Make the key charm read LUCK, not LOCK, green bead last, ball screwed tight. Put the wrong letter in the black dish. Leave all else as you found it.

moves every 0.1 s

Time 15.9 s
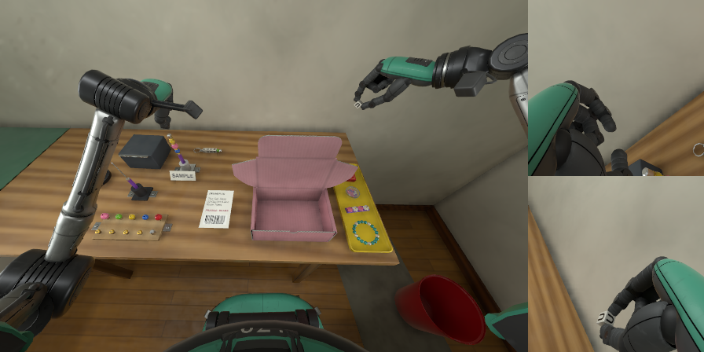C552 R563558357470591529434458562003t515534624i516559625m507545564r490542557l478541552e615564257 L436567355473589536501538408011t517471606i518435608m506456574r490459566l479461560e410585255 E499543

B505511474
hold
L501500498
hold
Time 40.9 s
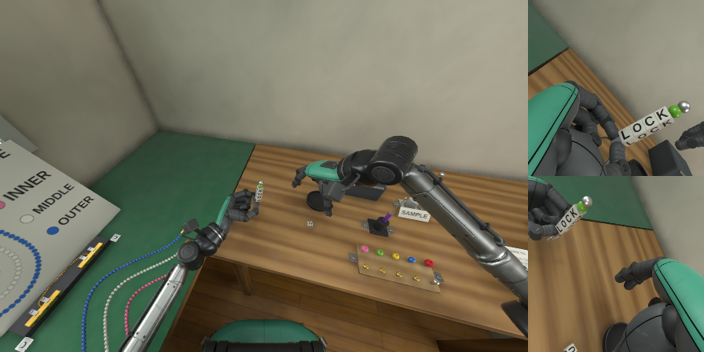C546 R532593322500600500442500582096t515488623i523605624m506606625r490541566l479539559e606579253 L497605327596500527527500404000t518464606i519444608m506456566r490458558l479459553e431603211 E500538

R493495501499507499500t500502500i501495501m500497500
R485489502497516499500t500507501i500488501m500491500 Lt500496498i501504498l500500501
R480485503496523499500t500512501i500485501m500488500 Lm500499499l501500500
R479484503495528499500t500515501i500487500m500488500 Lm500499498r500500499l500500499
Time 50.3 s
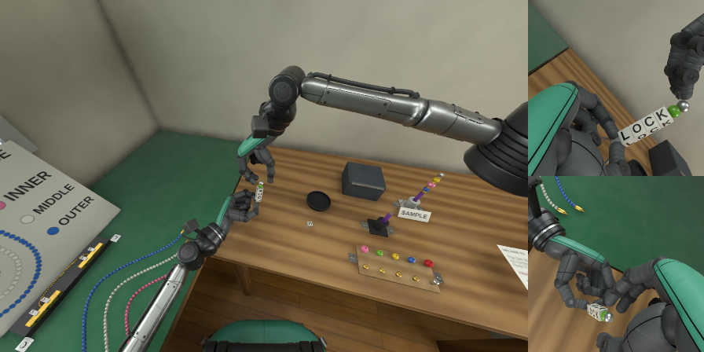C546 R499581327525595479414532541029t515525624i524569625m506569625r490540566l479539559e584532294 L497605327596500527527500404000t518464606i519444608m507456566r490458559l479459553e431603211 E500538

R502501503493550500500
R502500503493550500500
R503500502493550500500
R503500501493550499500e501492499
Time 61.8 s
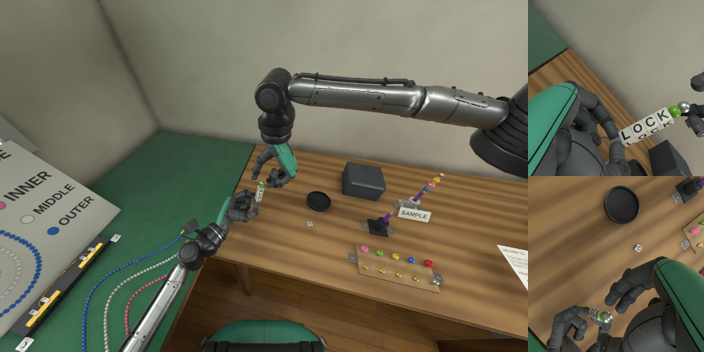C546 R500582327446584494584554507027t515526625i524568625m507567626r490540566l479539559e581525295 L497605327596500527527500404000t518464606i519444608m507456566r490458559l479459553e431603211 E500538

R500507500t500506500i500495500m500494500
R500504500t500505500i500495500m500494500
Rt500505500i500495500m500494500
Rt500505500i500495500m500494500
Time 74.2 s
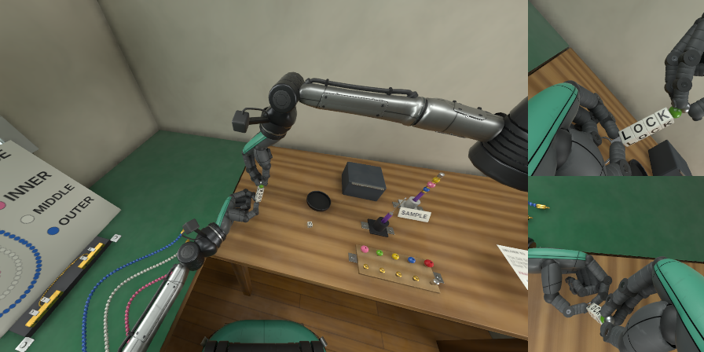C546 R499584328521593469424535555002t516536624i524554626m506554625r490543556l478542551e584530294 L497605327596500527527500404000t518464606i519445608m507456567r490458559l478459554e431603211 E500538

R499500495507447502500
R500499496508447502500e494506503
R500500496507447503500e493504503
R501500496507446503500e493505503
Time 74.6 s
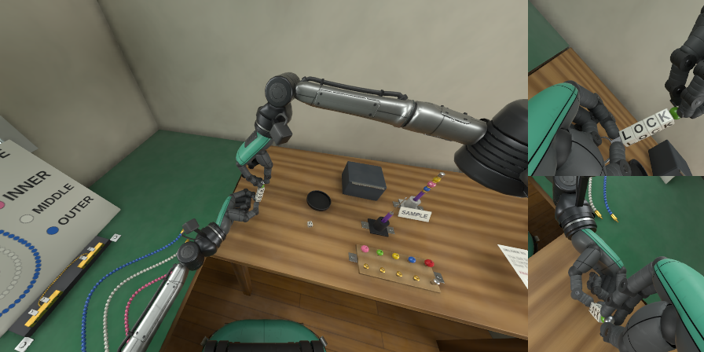C546 R499584327530596500405529489002t516536624i524554626m506553625r490543556l478542551e582533295 L497605327596500527527500404000t518464606i519445608m507456567r490458559l478459554e430603211 E500538

R502499496507446502500e492505503
R503500496507447502500e492505503
R503500497507447502500t500509497i499494498m500497499e493504502
R503500497507447502500t499508498i499495498
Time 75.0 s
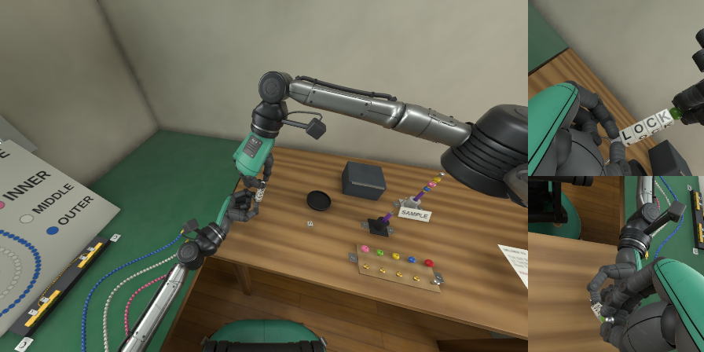C546 R499584327514595529438531428002t516536624i524554626m506553625r490543556l478542551e579535296 L497605327596500527527500404000t518464606i519445608m507456567r490458559l478459554e430603211 E500538

R504500498507446502500m500498499
R504501499507446502500e496499501
R504501500507447502500t500510497m499497499e497497501
R504500501507447502500t500511496i498494498e498497501
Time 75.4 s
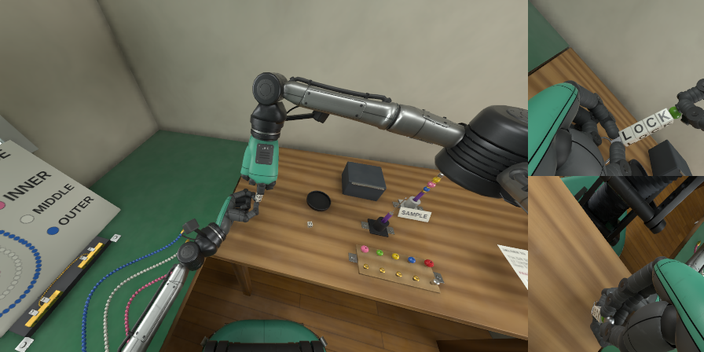C546 R500584327483591538504539408002t516536624i524554626m506553625r490543556l478542551e577535296 L497605327596500527527500404000t518464606i519445608m507456567r490458559l478459554e430603211 E500538

R504500502507447502500t500512496e500498500
R503500503507449502500t500511496m500496498e501497500
R502500502506458501500
R502500501505469500500
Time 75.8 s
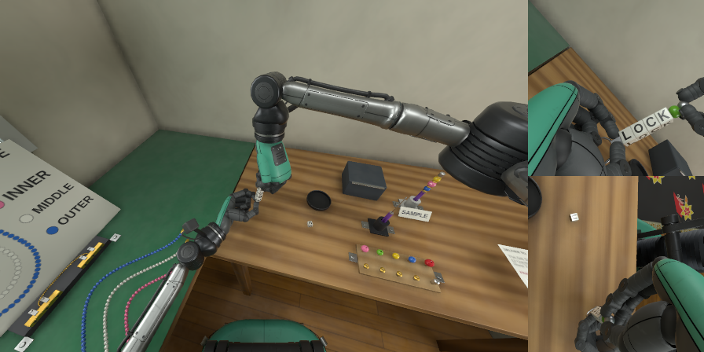C546 R500583327458587526558548434002t516537624i524554626m506553625r490543556l478542551e578534296 L497604327596500527527500404000t518464606i519445608m507456567r490458559l478459554e430603211 E500538

R501499501503483500500
Rt499506498i499495498m500498499
hold
R500500500500500500500t499507498
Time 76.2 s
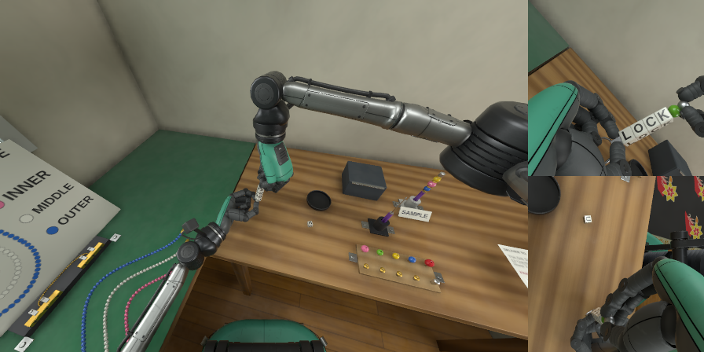C546 R500583327456587523564549440002t516536624i524554626m506554625r490543556l478542551e578534296 L497604327596500527527500404000t518464606i519445608m507456567r490458559l478459554e430603211 E500538

hold
hold
Rt499506498i499497499m500498499
Rt500502500i500499500m500499500
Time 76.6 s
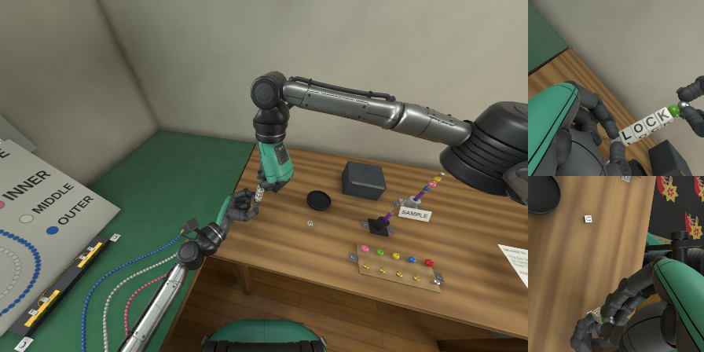C546 R500583327456587523564549441002t515536624i524554626m506554625r490543556l478542551e578534296 L497604327596500527527500404000t518464606i519445608m507456567r490458559l478459554e430603211 E500538

Rt500499500i500501500m500501500
Rt500499500i500501500
Rt500498500i500502500m500502500
Rt500498500i500502500m500503500
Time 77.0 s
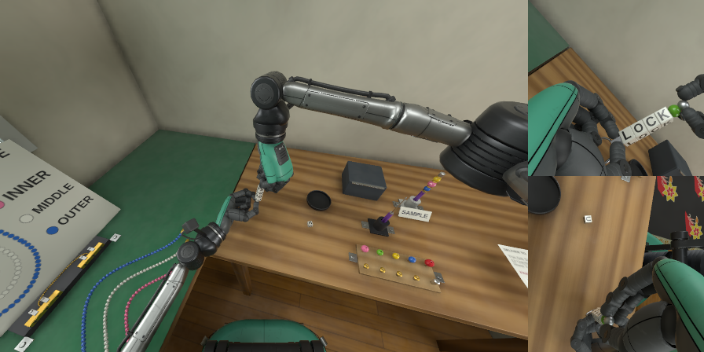C546 R500583327456587523564549441007t516534625i524556626m506555625r490543556l478542551e578534296 L497604327596500527527500404000t518464606i519445608m507456567r490458559l478459554e430603211 E500538

Rt500494500i500507500m500508500r500499501l500499501
Rt500490500i500512500m500513500r500497503l500500503
Rt500492500r500498506l500499504
Rr500499504l501497504
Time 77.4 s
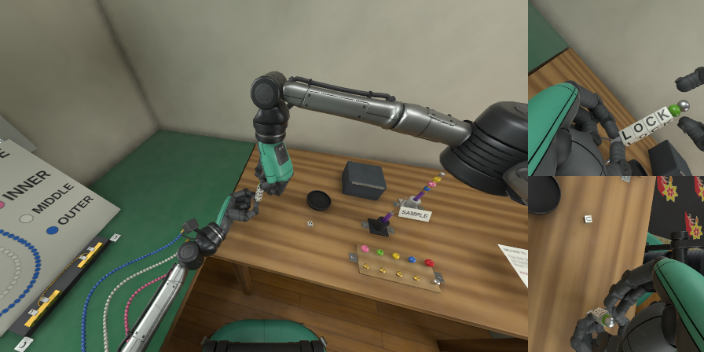C546 R500583327456587523564549441028t515525625i524567626m506568625r490540560l478541554e578534296 L497604327596500527527500404000t518464606i519445608m507456567r490458559l478459554e430603211 E500538

Ri499502500r500500503l501498505
Rr500500502
R500499500500502500500m501500500r500500502
R500495499498511500500r500500502l500500502
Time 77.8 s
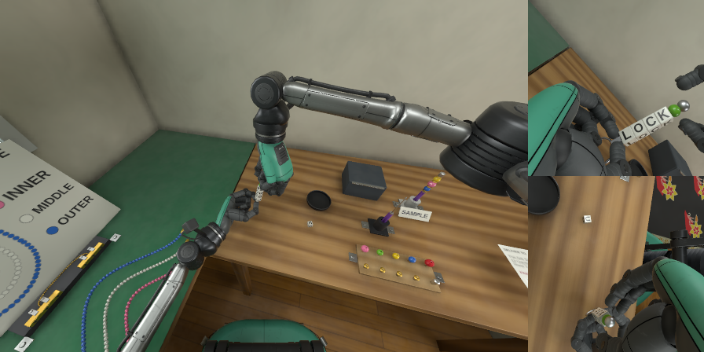C546 R500583327456587524562549439029t515524625i523568626m506569625r490540563l479539558e578534296 L497604327596500527527500404000t518464606i519445608m507456567r490458559l478459554e430603211 E500538

R500491499496523499500r500500502
R499491498495536498500r500500502e497496501
R497493498494547498500r500500502e498497500
R496496498493552498500e499500500
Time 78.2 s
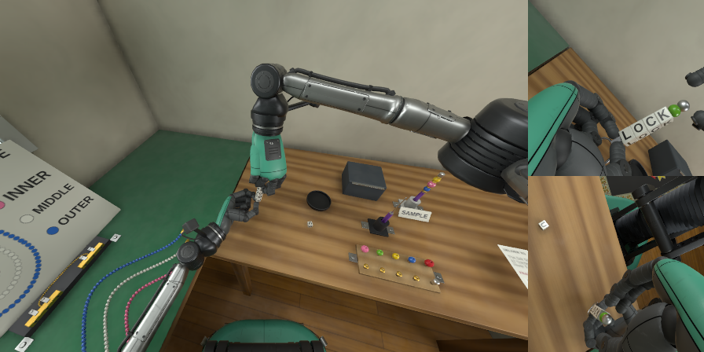C546 R500580327476590537520541411029t515524625i523568626m507569625r490540566l478539560e577534297 L497605327596500527527500404000t518464606i519445608m507456567r490458559l478459554e430603211 E500538

R496499499493553498500e500501500
R497501500493553498500e503501499
R497499501493554498500
R497499501493554498500
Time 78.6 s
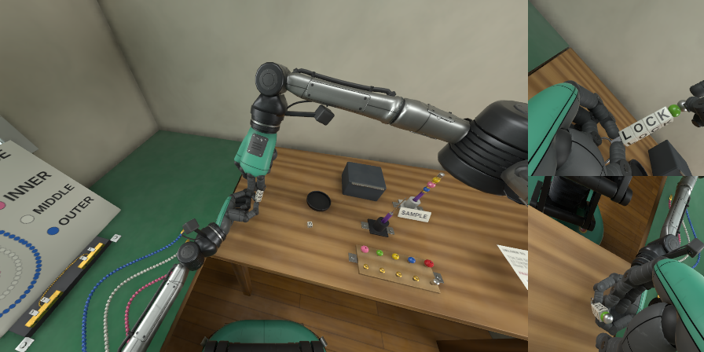C546 R500581327509594533451533419029t515524625i523568626m507569625r490540566l478539560e578534296 L497605327596500527527500404000t518464606i519445608m507456567r490458559l478459554e430603211 E500538

R496500501493553498500e507498498
R497500502493553499500e508495498
R498499503493553499500
R498499503493553498500
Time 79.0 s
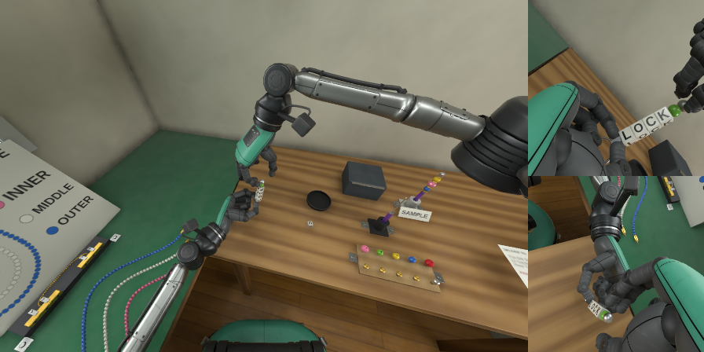C546 R499580327528596507408529473029t515524625i523568626m507569625r490540566l478539560e581532295 L497605327596500527527500404000t518464606i519445608m507456567r490458559l478459554e430603211 E500538

R499500503493553498500e507493497
R500500504493553498500
R500500504493553498500
R501501504493554498500e506490497
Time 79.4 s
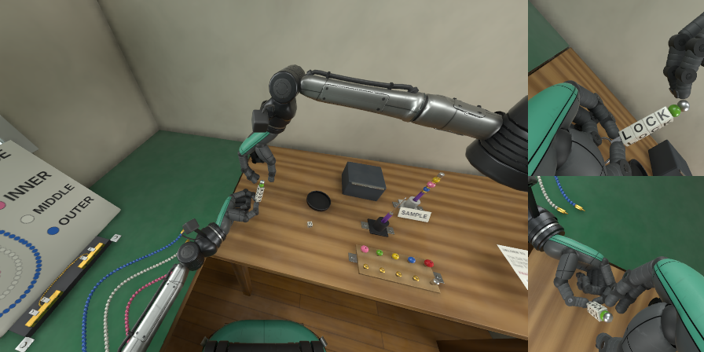C546 R499581328525594475416533542029t515524625i523568626m507569625r490540566l478539560e583530294 L497605327596500527527500404000t518464606i519445608m507456567r490458559l478459554e430603211 E500538

R502500504493554498500e506488497
R503500503493553498500e505489497
R503501502493553497500
R503500501493553497500
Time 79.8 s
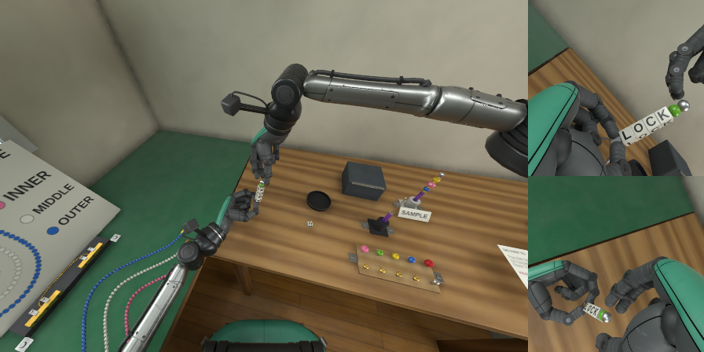C546 R500581328500589455469542585029t515524625i523568626m507569625r490540566l478539560e585525293 L497605327596500527527500404000t518464606i519445608m507456567r490458559l478459554e430603211 E500538

R503501500493553498500e500492499
R504500500493554498500
R504500500493554498500
R504501498492553497500e493493502
